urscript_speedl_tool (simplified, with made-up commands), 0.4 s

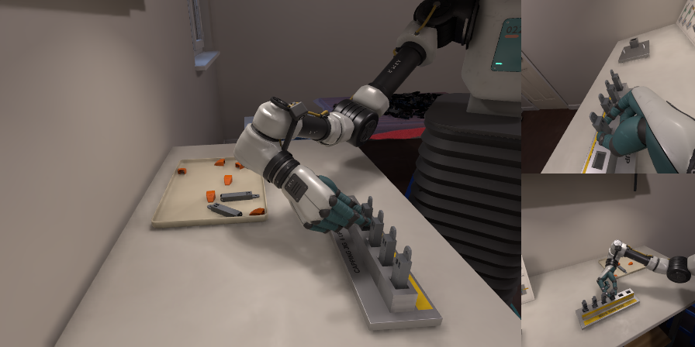R 159 296 427, 85 53 0, 1 -2 -100, 5, tips 16 33 124, 16 60 125, 6 45 63, -10 43 56, -22 41 51. Base. Camera 366, -2 44 90, 100 4 0

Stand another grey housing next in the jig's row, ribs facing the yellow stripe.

speedl(in_tool([0.000, 0.000, 0.000, 0.00, 0.00, 0.00]), a=5)
rq_move(229)
set_thumb([0.000, -0.015, 0.003])
set_index([0.000, 0.017, 0.003])
set_middle([0.000, 0.000, 0.000])
set_ring([0.000, 0.000, 0.000])
set_little([0.000, 0.000, 0.000])
set_base([0.000, 0.000, 0.000])
